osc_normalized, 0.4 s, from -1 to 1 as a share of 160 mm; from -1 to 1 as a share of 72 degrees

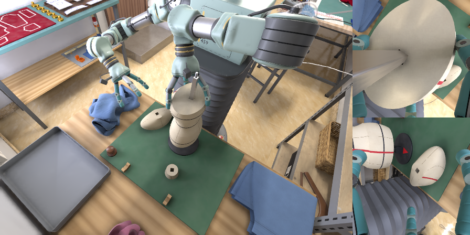R 408 -188 180, 5 77 -64, -29 -60 -74, 142, tips 0 -81 146, 71 41 146, -71 41 147. L 385 55 302, 29 37 -89, 89 -44 11, 129, tips 0 75 147, 65 -37 147, -58 -35 147. Base. Camera 758 234 767, -50 -29 -82, -57 82 6

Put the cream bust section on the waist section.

[0.000, 0.000, 0.000, 0.000, 0.000, 0.000, -1.00, 0.000, 0.000, 0.000, 0.000, 0.000, 0.000, 0.000, 0.000, 0.000, -0.010, -0.016, 0.038, 0.000, 0.000, 0.000, -1.00, 0.000, 0.249, -0.026, 0.308, -0.182, -0.011, -0.309, -0.160, 0.011, 0.000, 0.000, 0.000]
